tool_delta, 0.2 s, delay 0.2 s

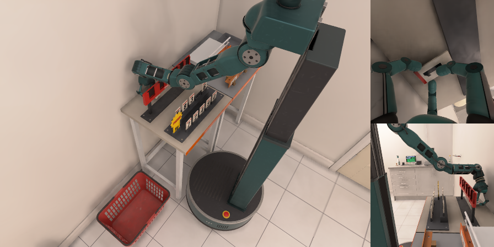R -159 1071 981, 15 99 -9, -1 -8 -100, 36, tips 0 -32 137, 15 9 132, -25 15 137. Base. Camera 1086, 3 81 59, 100 -3 0

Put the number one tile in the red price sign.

R500500498500500500485t500507496i500500500m510494495 B500500500
